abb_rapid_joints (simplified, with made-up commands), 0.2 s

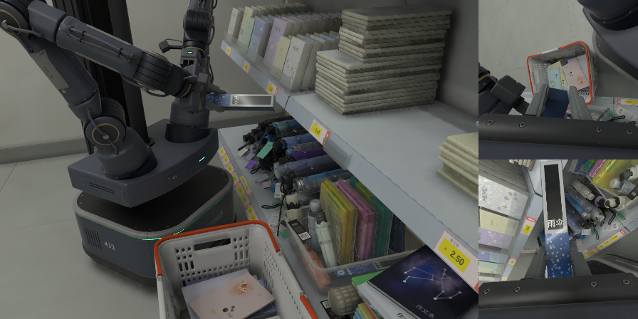R joints -47 -6 -35 128 44 43 154, 342 -42 492, 23 81 -54, 21 -58 -79, 34. L joints -32 -3 22 125 1 37 78, 251 -58 494, 21 -58 -79, -38 70 -61, 34. Torso joints 32. Camera 939 -883 829, -49 75 -45, 85 52 -5
T_ROB_R: MoveAbsJ [-46.6,-5.7,-35.2,127.7,43.9,43.4,153.9], v10, fine, tool0;
T_ROB_R: g_MoveTo 33.9;
T_ROB_L: MoveAbsJ [-32.0,-2.8,21.8,125.3,0.8,37.4,78.0], v10, fine, tool0;
T_ROB_L: g_MoveTo 33.5;
Set_torso [31.7];

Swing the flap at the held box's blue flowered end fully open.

T_ROB_R: MoveAbsJ [-46.6,-5.9,-35.2,127.8,44.1,43.2,153.7], v10, fine, tool0;
T_ROB_R: g_MoveTo 29.6;
T_ROB_L: MoveAbsJ [-31.9,-2.8,22.2,125.3,0.6,37.5,82.9], v10, fine, tool0;
T_ROB_L: g_MoveTo 30.9;
